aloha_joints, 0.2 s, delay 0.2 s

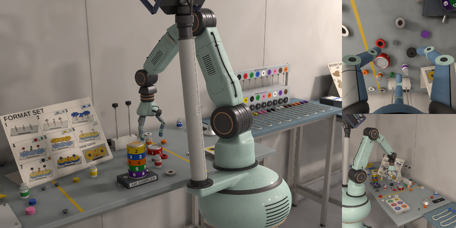R joints -16 11 119 -2 43 -43, 372 109 976, -1 1 -100, 51 86 0, 88, tips 0 -52 147, 45 26 146, -45 26 146. Torso joints 269. Base. Camera -1051 988 1539, 79 -55 -27, -58 -81 -2
[-0.271, 0.185, 2.075, -0.037, 0.753, -0.743, 0.62, 0.000, -0.052, 0.147, 0.045, 0.026, 0.146, -0.045, 0.026, 0.146, 0.269, 0.000, 0.000, 0.000]

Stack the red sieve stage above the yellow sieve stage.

[-0.114, 0.370, 1.970, -0.018, 0.664, -0.912, 0.62, 0.000, -0.052, 0.147, 0.045, 0.026, 0.146, -0.045, 0.026, 0.146, 0.269, 0.000, 0.000, 0.000]
